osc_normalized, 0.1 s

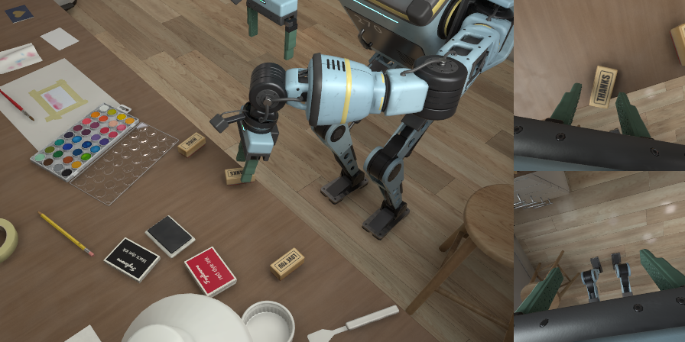R 497 -37 187, 0 0 -100, 0 -100 0, 110. L 704 119 46, 20 -12 -97, -50 -87 1, 50. Camera 1155 692 820, -44 -52 -73, -76 65 0

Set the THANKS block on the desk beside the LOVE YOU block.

[0.000, 0.001, 0.000, 0.000, 0.000, 0.000, -1.00, 0.006, -0.003, -0.043, 0.000, 0.000, 0.000, 0.09]
